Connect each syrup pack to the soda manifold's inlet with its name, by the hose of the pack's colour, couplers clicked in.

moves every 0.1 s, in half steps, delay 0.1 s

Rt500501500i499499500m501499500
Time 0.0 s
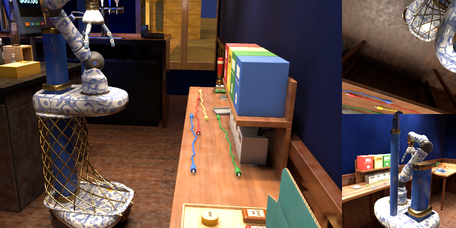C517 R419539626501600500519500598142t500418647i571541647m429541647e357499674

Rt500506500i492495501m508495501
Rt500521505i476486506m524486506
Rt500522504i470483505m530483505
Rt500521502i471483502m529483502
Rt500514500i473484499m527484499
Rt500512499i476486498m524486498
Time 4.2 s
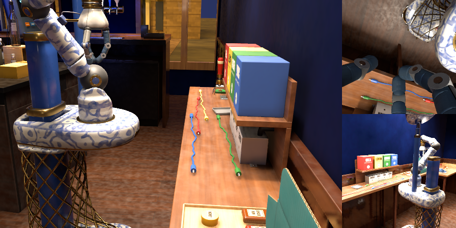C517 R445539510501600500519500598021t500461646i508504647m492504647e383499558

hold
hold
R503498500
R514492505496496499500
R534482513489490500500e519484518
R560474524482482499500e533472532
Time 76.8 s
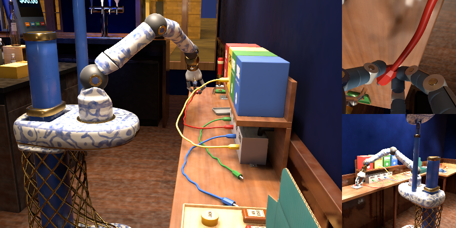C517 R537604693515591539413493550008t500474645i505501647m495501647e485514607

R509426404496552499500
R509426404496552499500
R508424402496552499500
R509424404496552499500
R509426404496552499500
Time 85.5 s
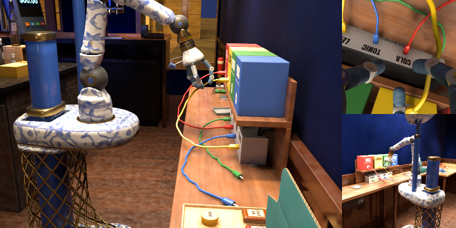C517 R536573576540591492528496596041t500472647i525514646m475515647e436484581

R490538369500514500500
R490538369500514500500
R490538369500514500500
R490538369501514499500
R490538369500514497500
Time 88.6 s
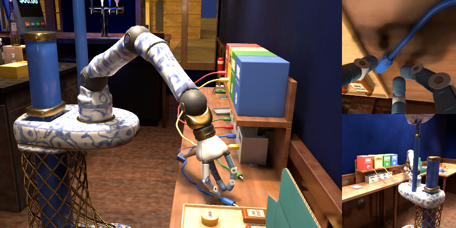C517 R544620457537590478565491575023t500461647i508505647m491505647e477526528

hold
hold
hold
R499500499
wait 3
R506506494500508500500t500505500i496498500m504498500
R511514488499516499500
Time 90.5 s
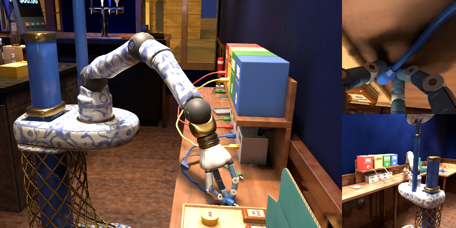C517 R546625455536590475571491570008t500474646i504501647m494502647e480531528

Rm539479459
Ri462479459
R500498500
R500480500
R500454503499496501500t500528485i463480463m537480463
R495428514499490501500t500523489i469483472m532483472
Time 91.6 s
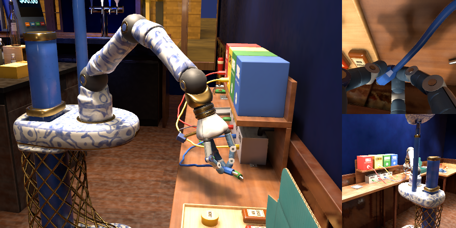C517 R544603464538590479559493580008t500474645i504501647m494502647e473515535

R482410571499468501500e454438545
R480412573499468501500e453444546
R481418581499470504500
R481428587499470504500
R481440595499468501500
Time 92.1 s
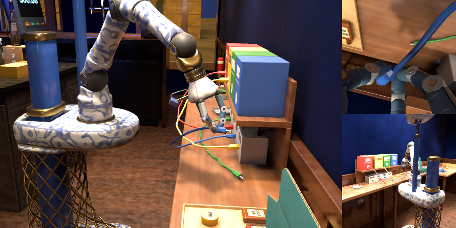C517 R539583481541590487539496592008t500475645i504501647m495502647e461499548

R481450601499468501500
R481460607500468503500
R490470606500470503500
R508486585499474501500
R525500557499478501500
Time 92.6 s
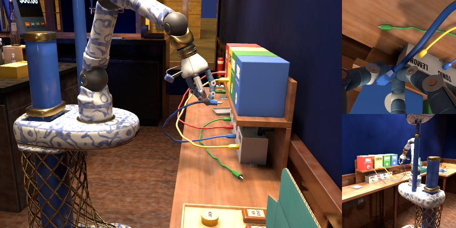C517 R534568509542591496510499599008t500475645i504501647m495502647e448489562

R536510529501486501500t500528485i464480463m537480463
R533512509501492501500t500523490i469483472m532483472
R520508500t500521490i470484473m531483473
hold
Rt500522490
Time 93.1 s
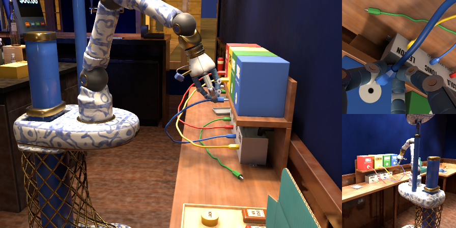C517 R541570517541591501499500600008t500474646i504501647m494502647e451490562

hold
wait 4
R506494500
R511490497500498503500
R517490497
R518492498
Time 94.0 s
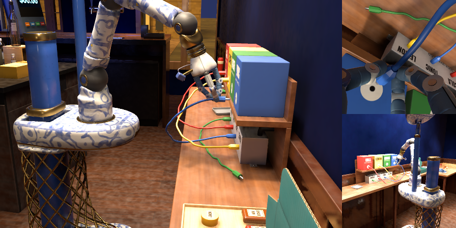C517 R542569517541591501498500600008t500474646i504501647m494502647e452490561

R517496500
R513498498
R510500498
R508498500
R508500500
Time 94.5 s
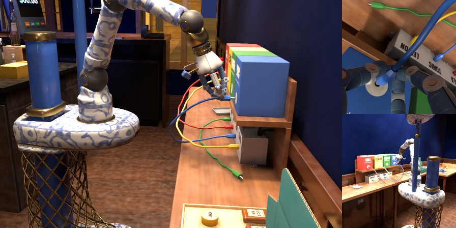C517 R546568516541591501498500600008t500474646i504501647m494502647e455492560

R508500500
R508500500
R508498500
R513498498t500525487i466482468m534482468
R516500498t500528485i464480463m537480463
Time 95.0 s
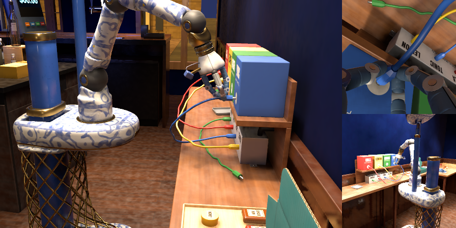C517 R547568516540591501498500600008t500474646i504501647m495502647e456493559

R518502498t500531483i461479459m539479459
R520502500i461479458
R520498500
R523500499t500530483
R525502499
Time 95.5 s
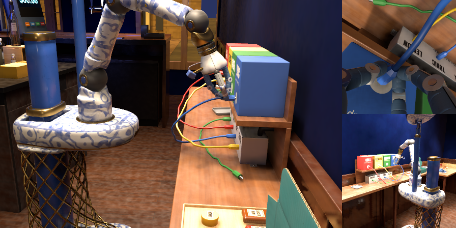C517 R549568516540592501498499600007t500475645i505501647m496502647e458494558

R528500499499498499500
hold
hold
hold
hold
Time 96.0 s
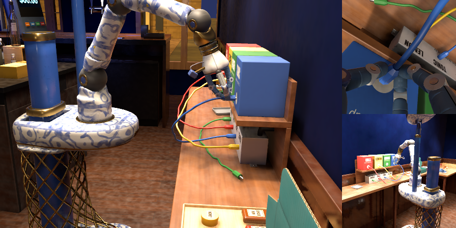C517 R550568515539592501499500600008t500476644i508502648m499503646e460494558

hold
hold
hold
R514504502t500519491i468484475m525484477
R506504503t500505499i491496496m506496496
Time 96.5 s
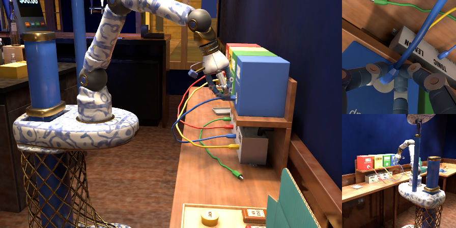C517 R550567515539592501499500600008t500476644i509502649m500503646e460494558

R500502503t500499500i499500500m499500500
R496502502t500499500i500500499m499501500
R494502500t500498500i501500499m499500500
R494502500t500498500i501500499m499501499
R496500502t500494500i504503498m494503499
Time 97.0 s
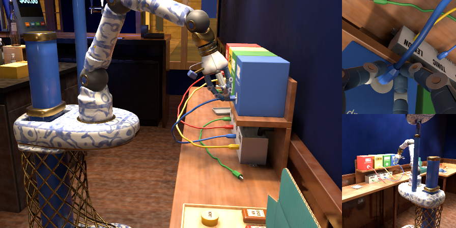C517 R550568516540592501498500600013t500474645i511504649m497505647e458493559

Rt500493501i507506498m487505499
Ri509508499m483507500
Rt500499502m488505501
Rt500494501i492496500m506496501
Ri490495501m509494501
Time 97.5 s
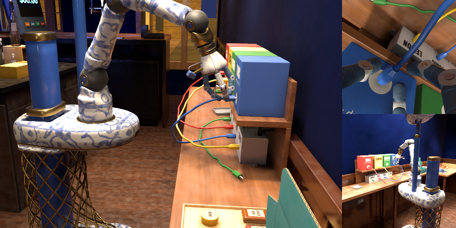C517 R549568516540591501497500600035t500466646i519510647m482511646e457493559

Ri490494499m509494500
Ri494497499m506496499
hold
hold
hold
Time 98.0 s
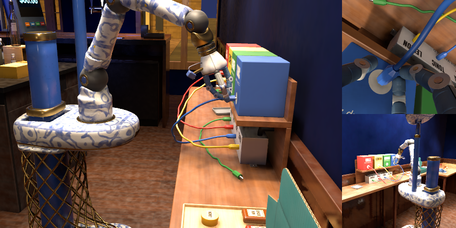C517 R549568516540591501497500600022t500461647i508504647m492505647e457493559

Rm502498499
Rm503498499
hold
Rm504497498
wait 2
R496502502503506497500m502498498
R494502503505512491500
R493502504507514490500m501499498
R493502504507514490500
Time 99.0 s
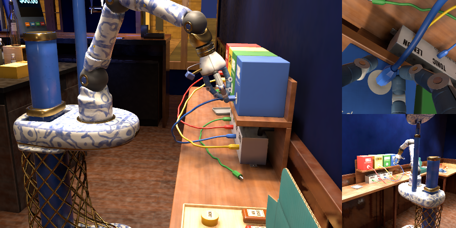C517 R549568516543590501501498600021t500461647i508504647m494503646e456492560

Rm500501500
Rm499501501
hold
hold
R499500501
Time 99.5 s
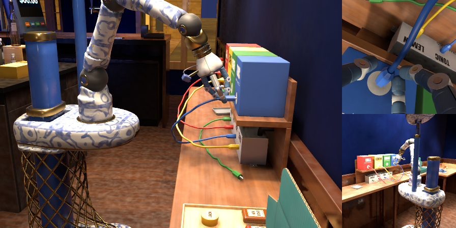C517 R548568517547588501507495600021t500461647i508504647m493504646e454491560

Rt500503500i496498499m502500500
R501500501501500499500t500505500m504498500
R503500503
Rt500505500
R500498503t500505500
Rt500505500
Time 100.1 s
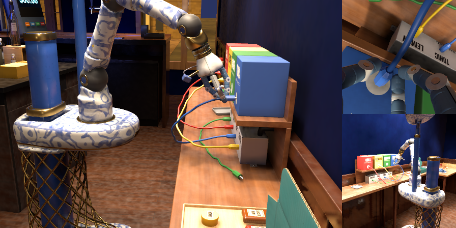C517 R548569518547588501507494600015t500467647i507503648m494502647e454491560

Rt500505500i496499499
R500500500t500505498i491496495m508496495
Rt500519492i475486480m525487481
Rt500532482i462479459m538480460
Rt500528486i465483466m535482465
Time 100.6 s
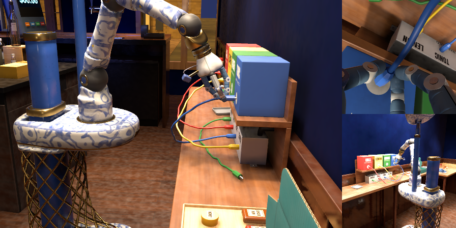C517 R548569517547588501508494600009t500473645i505498645m495501646e454491561

Rt500527486m535481465
Rt500530483i463484461m538480458
Rt500534479i460482454m541478451
Rt500537476i458481447m543477444
Rt500538474i457481444m543476440
hold
Rm543477441
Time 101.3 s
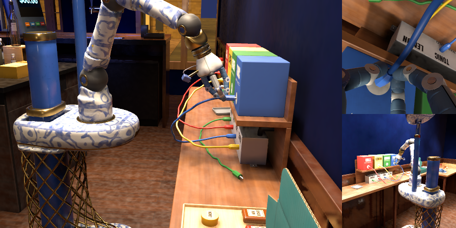C517 R548569517547588501508494600006t500476644i504497644m496501646e454491561

R507500501
R511500500t500537475
R516498501
R518500501
R523500499
R525500499
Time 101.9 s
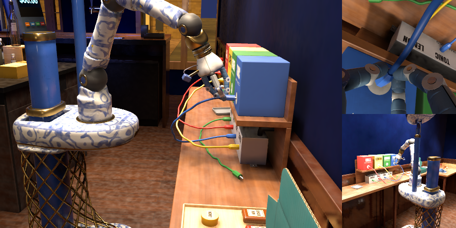C517 R548568517547588501508494599006t500476644i504497644m497501645e455492560

R524500501
R523502502
hold
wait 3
R510500504
R504500504
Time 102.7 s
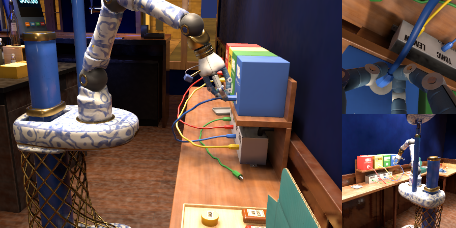C517 R550569517547588501509494599006t500476644i505497644m498501645e456492560

R499500504
R497500506
hold
R499498504
R499498504500498500500
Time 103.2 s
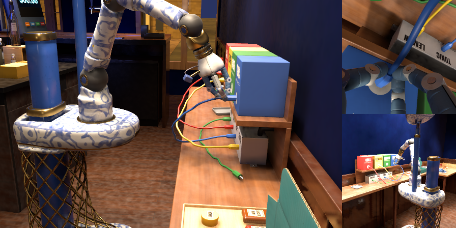C517 R549569517547588501508494600006t500476644i504496644m497501645e454492560

hold
R499498501500500500500
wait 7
R500500500t500536476i458481445
Rt500532480i461485454m538479452
R500498503t500518493i481497483m516490482
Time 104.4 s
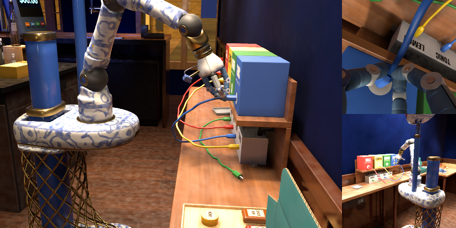C517 R549569517547588501508494600005t500477643i504494644m500501645e454492560

Rt500501501i510514500m481503501
R502498504t500495503i521519503m469509504
R502498504t500494503i526520504m473507505
R503500503500498500500t500495503i518514504m482503504
Rt500497501i506505501
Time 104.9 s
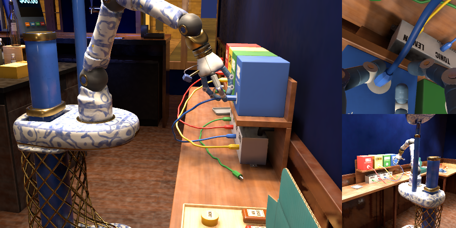C517 R549568518547588501508495600037t500471646i523512646m481515646e454491560

Rt500499501i499500501
Rt500501500
R499500501t500502499
R492496503
R480488503500502500500
R463474504
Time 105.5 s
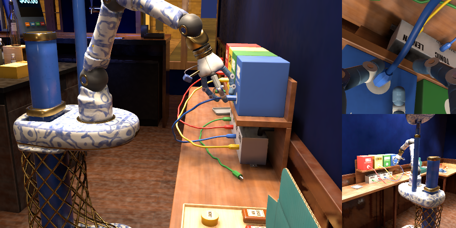C517 R549569518547588502507494600041t500470647i525515647m476514647e454491561

R449460501501504501500
R441480474504512501500
R443522438506522500500
R460566412507530501500
R477588406509534503500
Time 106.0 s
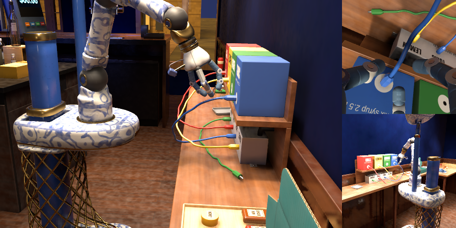C517 R536565512547588499516492598040t500471647i525514647m476514647e447488563

R497602414507534501500
R515610423506534500500
R528616433507532498500
R535618437507532498500
R546616455506532500500
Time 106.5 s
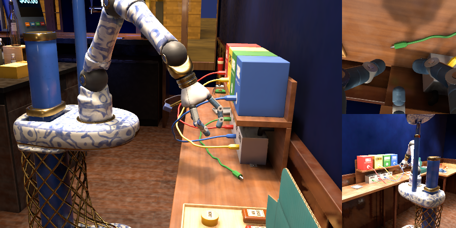C517 R536591491545589492544485589040t500471647i525514647m476514647e459498548

R563612480504528498500
R572588514501520499500
R569556541501512499500
R558528550
R543516541499502499500
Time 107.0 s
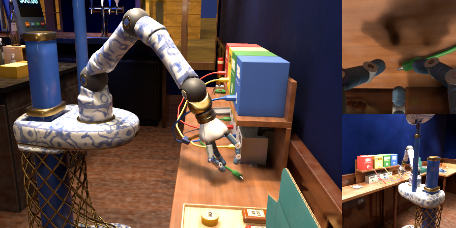C517 R551616488543589488561481577040t500471647i525514647m476514647e475513541

R526508525
hold
hold
R500500500
hold
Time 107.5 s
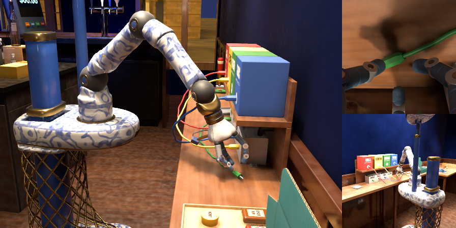C517 R557618494544589487562481576040t500471647i525514647m476514647e479514544

R500500500
Rt500489500i490494500m511494500
Ri487492501m513492501
Ri486492500m514492500
Ri489494499m510494499
hold
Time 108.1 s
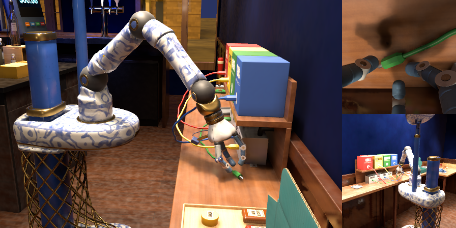C517 R557618494544589487562481576031t500461647i514508648m487507648e479514544

hold
hold
hold
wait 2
R513508507497510500500t500503500i496498500m504498500
R523516511496518499500t500505500
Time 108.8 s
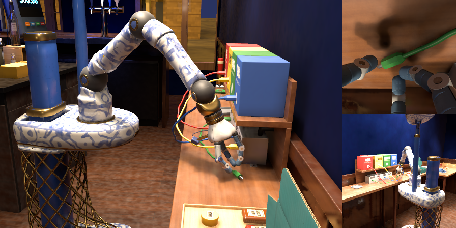C517 R557618494544589487562481576022t500461646i508505647m492504647e479514544

R526524511496514499500i496498499
R514528502497508500500t500505500
R506524500t500505500
R506514500t500505500i497499499
R503506500t500501500i497499498m504499498
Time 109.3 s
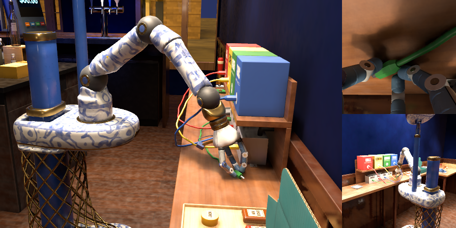C517 R561624495542588480569483570015t500467647i506503648m493502648e485518548

R501504501t500512496i482490488m519490487
Rt500524489i469482472m532483471
Rt500523490i470483474m530485474
Ri470484474m530486475
Rt500522490i469483473m530486474
